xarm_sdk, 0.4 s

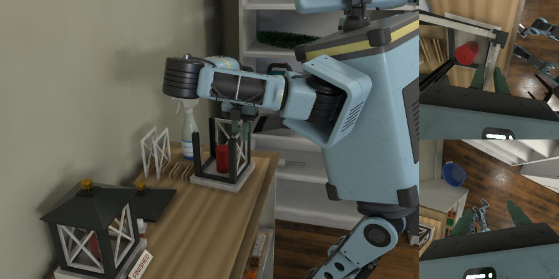R 301 -503 338, 0 0 -100, -50 -87 0, 77. L 353 166 177, -1 0 -100, -96 -29 0, 22. Base. Camera -410 1116 783, 62 -65 -45, -74 -67 -5
right.set_servo_cartesian([300.9, -502.8, 338.0, 180.0, -0.3, -29.9])
right.set_gripper_position(592)
left.set_servo_cartesian([353.3, 166.3, 176.7, 179.7, 0.2, -73.0])
left.set_gripper_position(172)
base.move(0.0, 0.0, 0.0)

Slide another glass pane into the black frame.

right.set_servo_cartesian([300.7, -502.8, 338.6, 180.0, -0.3, -29.9])
left.set_servo_cartesian([353.4, 166.3, 189.6, 179.7, 0.1, -73.0])
left.set_gripper_position(203)
